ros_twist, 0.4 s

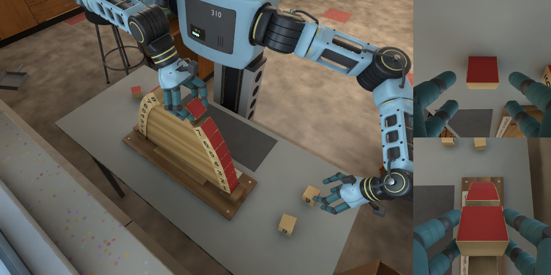R 392 162 1070, 0 50 -87, 100 0 -1, 40, tips 18 -28 131, 19 28 131, -19 28 131, -19 -28 131. L 251 558 832, -1 -48 -88, 100 -3 0, 55, tips 18 36 131, 19 -35 131, -19 -36 131, -19 35 131. Base. Camera 716 466 1520, -48 -38 -79, -61 79 -1

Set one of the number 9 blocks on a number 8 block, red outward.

right_twist: {linear: {x: 0.000, y: 0.019, z: -0.041}, angular: {x: -0.02, y: -0.01, z: 0.00}}
right_gripper: {position: 0.025}
right_thumb: {thumb_x: 0.000, thumb_y: 0.000, thumb_z: 0.000}
right_index: {index_x: 0.000, index_y: 0.000, index_z: 0.000}
right_middle: {middle_x: 0.000, middle_y: 0.000, middle_z: 0.000}
right_ring: {ring_x: 0.000, ring_y: 0.000, ring_z: 0.000}
left_twist: {linear: {x: 0.000, y: -0.055, z: -0.069}, angular: {x: 0.00, y: 0.00, z: 0.00}}
left_gripper: {position: 0.056}
left_thumb: {thumb_x: 0.000, thumb_y: 0.000, thumb_z: 0.000}
left_index: {index_x: 0.000, index_y: 0.000, index_z: 0.000}
left_middle: {middle_x: 0.000, middle_y: 0.000, middle_z: 0.000}
left_ring: {ring_x: 0.000, ring_y: 0.000, ring_z: 0.000}
cmd_vel: {linear: {x: 0.000, y: 0.000}, angular: {z: 0.000}}
